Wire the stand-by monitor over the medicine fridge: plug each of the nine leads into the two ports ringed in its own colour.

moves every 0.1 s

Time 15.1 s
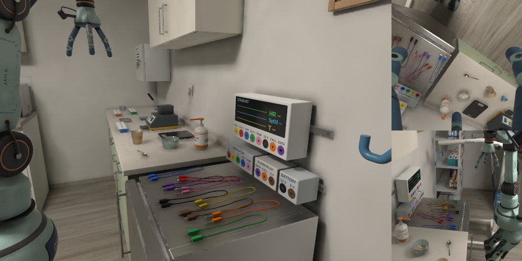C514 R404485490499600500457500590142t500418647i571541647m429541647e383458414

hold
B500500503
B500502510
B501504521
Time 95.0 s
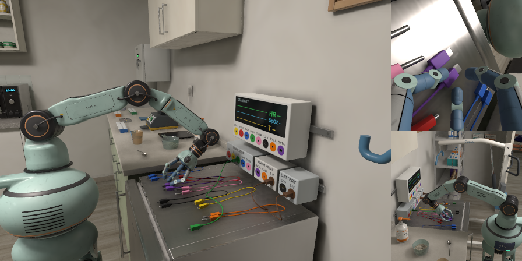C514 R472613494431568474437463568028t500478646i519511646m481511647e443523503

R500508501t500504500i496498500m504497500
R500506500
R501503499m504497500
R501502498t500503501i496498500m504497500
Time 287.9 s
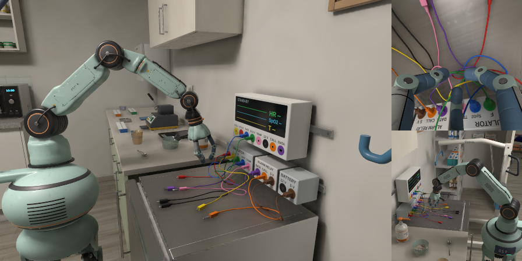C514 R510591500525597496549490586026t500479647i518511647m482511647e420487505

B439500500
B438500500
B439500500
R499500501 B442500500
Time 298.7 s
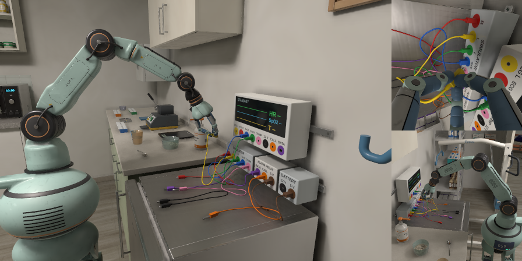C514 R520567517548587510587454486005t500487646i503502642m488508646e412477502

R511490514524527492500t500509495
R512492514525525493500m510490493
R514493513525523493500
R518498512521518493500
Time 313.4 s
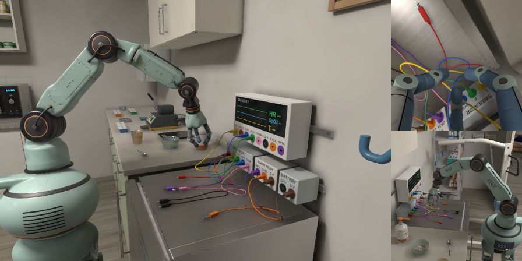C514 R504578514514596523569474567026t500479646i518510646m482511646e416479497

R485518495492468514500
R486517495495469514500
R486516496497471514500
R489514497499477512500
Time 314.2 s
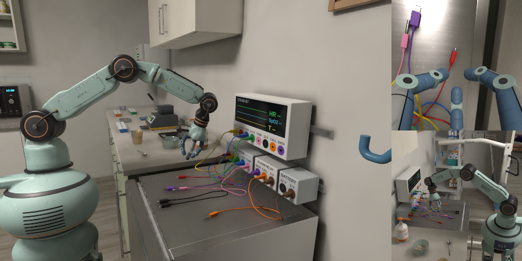C514 R491592510462592511502489599026t500479646i518510647m482511646e434500498

R487524496508472518500
R489527497509475517500
R492529498509479515500
R495530499508484511500
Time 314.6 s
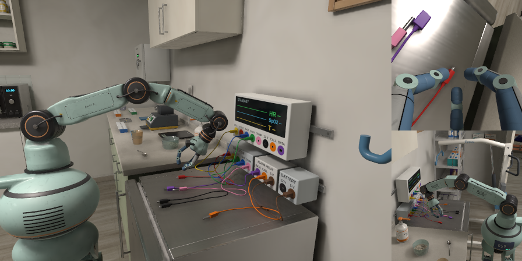C514 R486604509438579505471472592026t500479646i518510647m482511646e444520499

R499526500506490508500
R500516500503495504500
hold
hold
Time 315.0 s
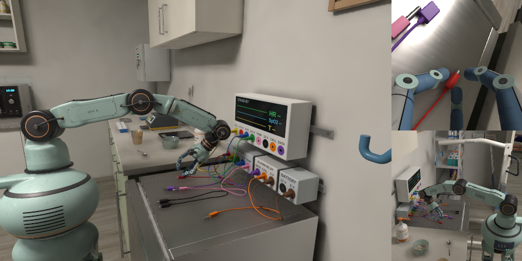C514 R486609509434575503467467588026t500479646i518510647m482511646e447531499

hold
R500500500
hold
R500501501i499500500
R499505507500497501500t500503499i495497498m505497498
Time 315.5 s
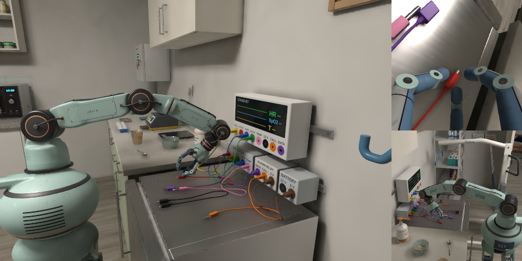C514 R486609509434575503467467589026t500479646i518510646m482511646e447531499

R499510512500495502500t500499500i499500500m500500501
R499513509500496502500t500503499i496497498m504498498
R500514503t500503501i498499501m502499501
R501510500t500508501m504498501
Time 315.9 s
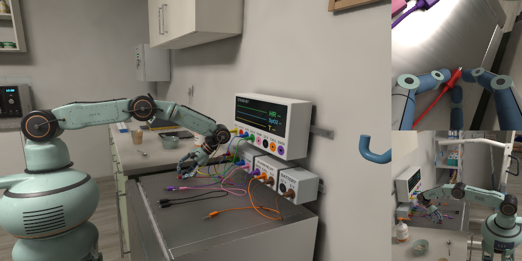C514 R486615512433574500463466587019t500482646i514508646m485509646e448538501

R502504499t500503501i498499501m502499501
Rt500505500i496498500m504498500
R500501500t500501499i497498499m503498498
Rt500505497i494496496m507495495
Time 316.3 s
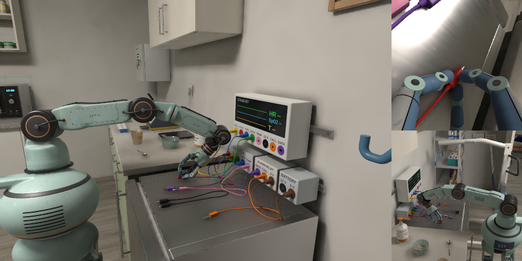C514 R486615512433574500463466587012t500486646i511507646m487509647e448539501

R500499500t500508496i491494494m511492493
R500493500t500509496i491495495
R500486500t500506498i497499499m506494497
R500483500t500504498i502502502m504494498
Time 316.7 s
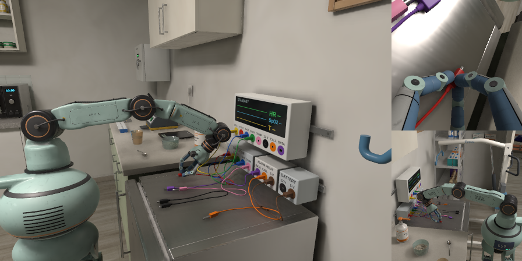C514 R486611512433574500463466587006t500487646i505503642m488509646e448537501

R500484500t500505497i502501501m506493496
R500490499m506492496
Rt500504498i502500500m504493497
Rt500505498i500499500m504493497
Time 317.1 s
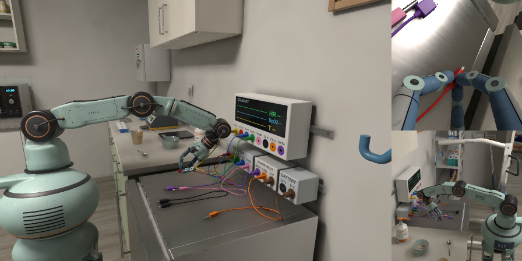C514 R486608512433574500463466587008t500487646i507504643m488508646e447534501

Rt500504498i501500500m503494497
Rt500503499i501501501m502495499
hold
R500498500500501499500
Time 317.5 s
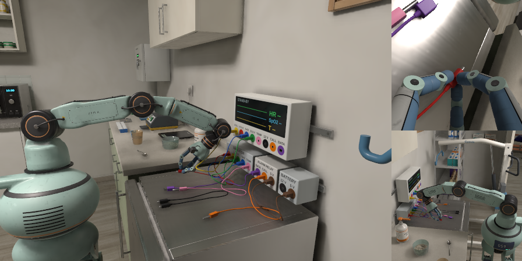C514 R486608512433574500463466587009t500486646i508504644m487508647e447534501

R500486500497505496500
R501474500492510493500
R506469500488518489500t500504498m505495497
R511471500486524486500m504496497
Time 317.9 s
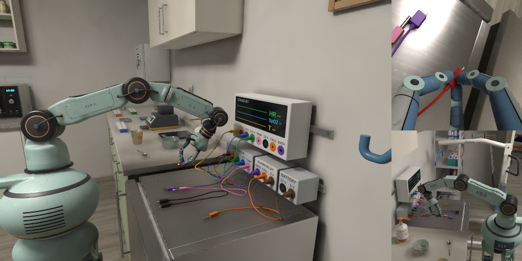C514 R488599512441581502475479594009t500486646i508504644m487507647e444520501

R515475500486528485500
R516479500487528485500i499500499m505495497
R515483500489526486500t500505498i498499499m506494497
R514485500492525488500t500506497i497498498m507493496
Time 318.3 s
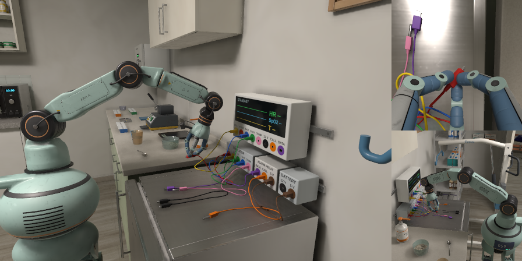C514 R495589512464593505518501598008t500487646i507504643m487508646e437505500

R512488500494522490500t500505497i499499499m506494496
R511489500495520490500t500503499i502501501m503495498
R513488501496524489500
R516485501497529487500
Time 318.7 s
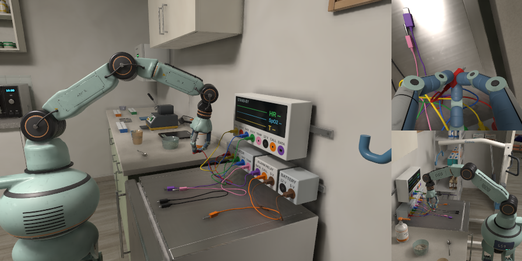C514 R501585512479597508547503588009t500486646i507504643m487508646e432497500

R516485500498532487500t500504498i500501500
R516484500500533487500m504495497
R517484500502533487500t500505497i498499499m505495496
R517484500503533488500t500506497i498498499m507494496
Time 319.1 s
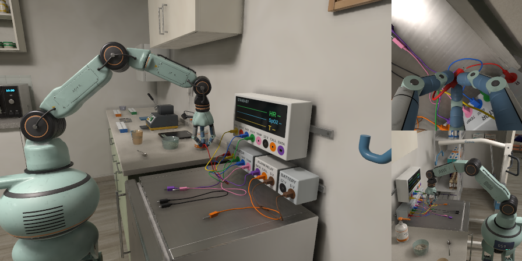C514 R509578512503599512583491555009t500487646i507505643m487507646e425489499

R517485500505533488500t500507497i497497498m508493495
R516486500507532488500t500507497i496497498m509492495
R514487500508528490500t500508496i495498497m510491494
R512488500509525492500i496499498
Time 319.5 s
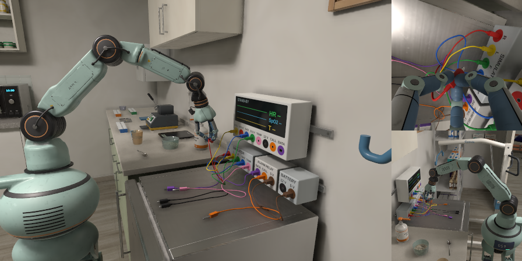C514 R517571512527595515596472505006t500487646i505503642m488508646e419483498

R511490500509522492500i498499499
R511491500509521493500
R514489501512524492500t500507497i501501501m507492495
R517488501515527490500t500505498i503502502m505493497
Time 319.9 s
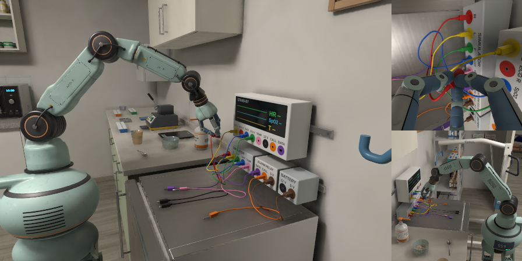C514 R523567513544588517587463466006t500487646i504503642m488508646e416479498

R519488502518528489500t500506497i502501501m507492496
R521490503519526489500t500508496i500499500m508491495
R523497504516520490500i497498498m509490494
R524504504512513492500
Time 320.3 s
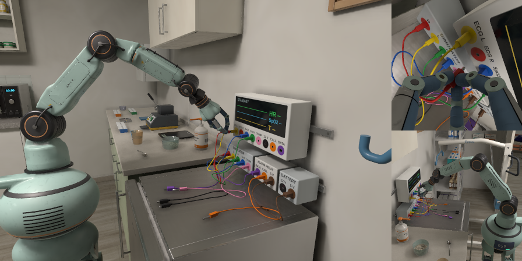C514 R532563514561577519565465433007t500487646i505503642m488507646e415479498

R521507503506507494500
R516508502503503497500i499500500m508491494
R508504501t500506497i502501501m507492495
Ri503502502m506492496
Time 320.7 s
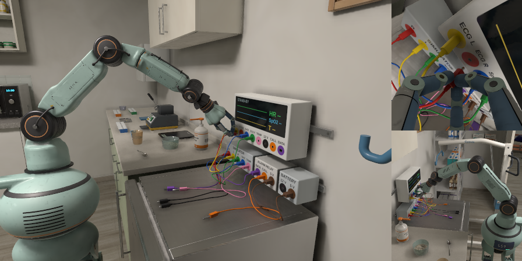C514 R539566514566573520559466426006t500487646i505503642m488507646e420483498

hold
Rt500505498m504494497
Rt500504498i502501501m503495497
hold
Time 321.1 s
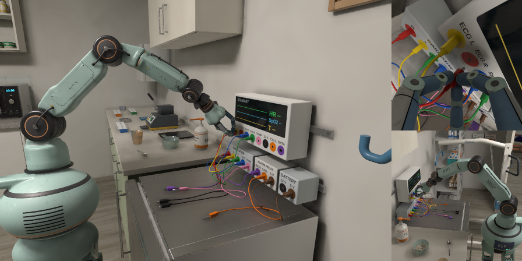C514 R539566514566572520559466426008t500487646i507504643m487508646e420483498

R501500501
R504499502m504495498
R507499503499499502500
R509499504499499503500
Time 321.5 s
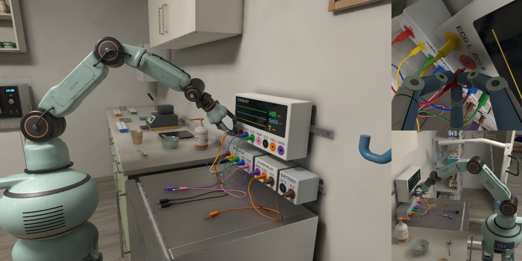C514 R541566515565574520560467427009t500487646i508505644m486508646e421484499

R509500504499499502500
R507500502
R504501501
R503502500
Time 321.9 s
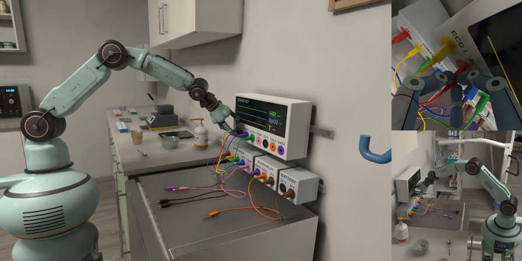C514 R544566516564575520561467428009t500487646i508505644m486508646e424487499

R503502500
R502500500
R502499501i499499499m507495496
Ri498499499m508494496
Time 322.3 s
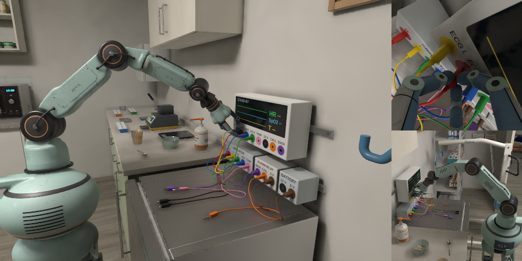C514 R544566516564575520561467428009t500487646i508504643m486507646e424487499

R501500501t500506498i497498498m509494495
Rt500507497i496498498m510493495
Rt500508496i496498497m510493494
Ri496498498m511492494
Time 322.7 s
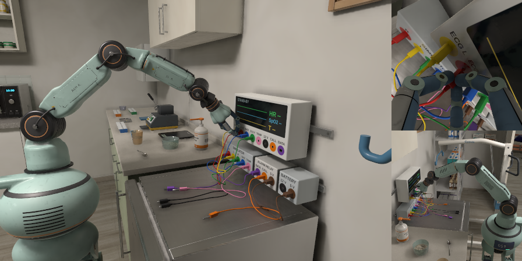C514 R544566516564575520561467428006t500487646i505503642m487507646e424487499

hold
Ri498498499
hold
hold
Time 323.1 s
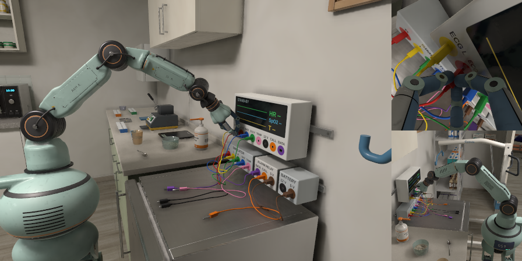C514 R544566516564574520561467428006t500487645i504503641m487507646e424487499

R501501502501500497500t499509496i497498499m512491493
R500501502502500493500
R500500501503500492500
R500500500502500494500i498498498
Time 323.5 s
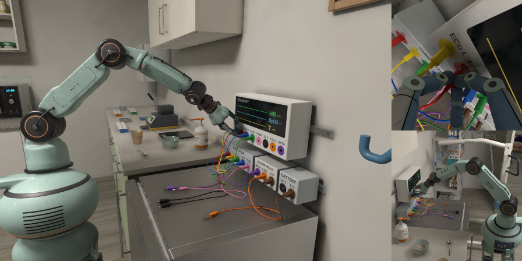C514 R544566517570568522558464427005t500487646i503502642m487507646e423486499

R501501499501500496500
R501501500
R501500501
R501500502
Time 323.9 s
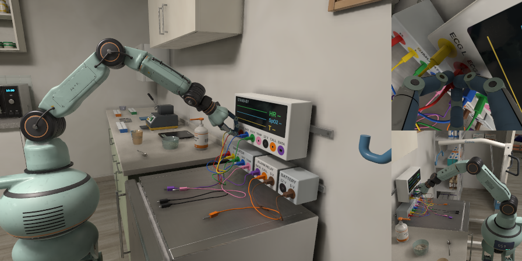C514 R544566517571566522557463426004t500487646i503502641m488507646e422485499

R501500501
R502500500
R503500499
Rt499509496i500500501m511490493
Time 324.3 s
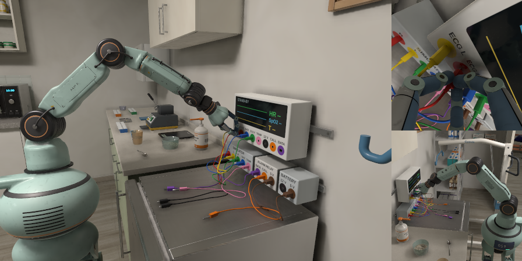C514 R544566516571567522557463427004t500487646i503501640m488507646e422485499

hold
R502500501
R503500502
R503501503
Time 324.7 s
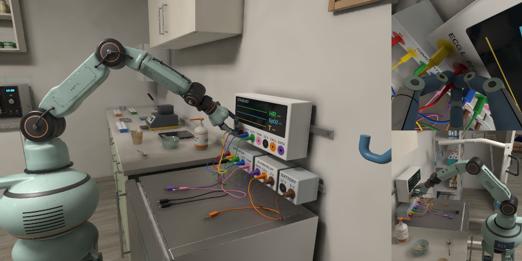C514 R544566517571567522557463427005t500487646i503502642m487507646e422486499

R503501502
hold
R504501501
hold
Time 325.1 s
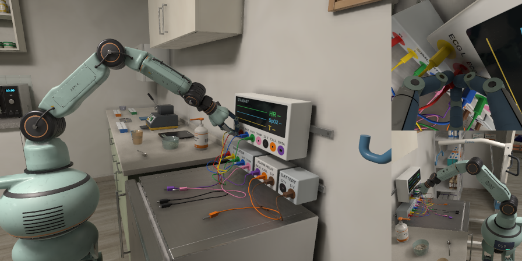C514 R544566517571567522557463427005t500487646i503502641m487506646e423486499

Rt499510495i500499499m512491493
R504500501
hold
Rt499509496i498499499m512492493
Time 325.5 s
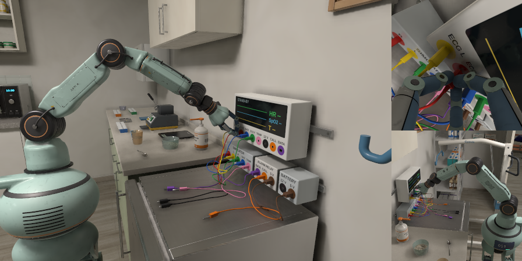C514 R545566517571567522557463427004t500487646i503501641m487506646e423486499

hold
hold
R502500500t499512493i495497496m516489490
R501500500t499510495i496498497m513491493
Rt500503498i499499499m504497498
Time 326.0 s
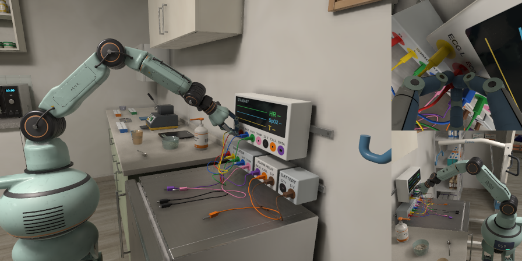C514 R544566517571567522557463427004t500487646i502501640m487507646e422486499

Rt500499500i502501500m499500500
Rt500496500i504502501m497501500
Rt500496500i505503501m496502500
hold
Ri503502501
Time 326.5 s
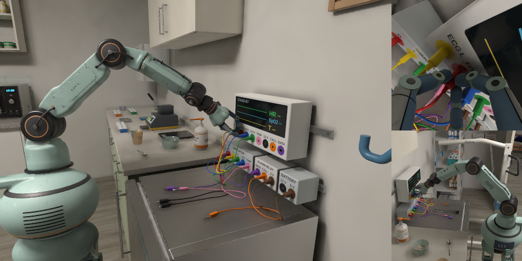C514 R545566517571566522557463427013t500483646i506503641m484509646e423486499

R499500500t500499500i506504503m500501500
Rt500499500i507505504
R499500500501499498500i508505504
R498501500502499496500t500499501i506503503
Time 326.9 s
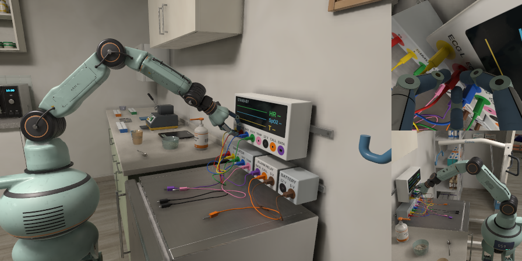C514 R544566517572565523557463427019t500482646i513508644m483510646e422486499

R497502499502499495500i504502502
R497502498502499495500
R497502498502499495500
R497502499502499495500
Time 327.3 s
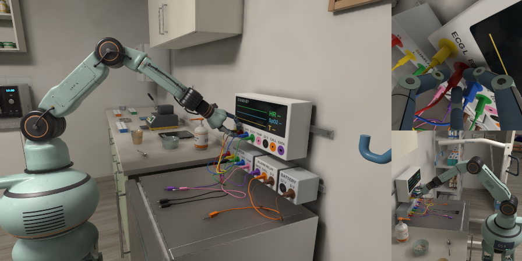C514 R543567516576560525555461426022t500481647i516509646m483510646e422485498

R497502499502498494500
R497503499502498493500
R496504497503498490500
R494505497504498488500
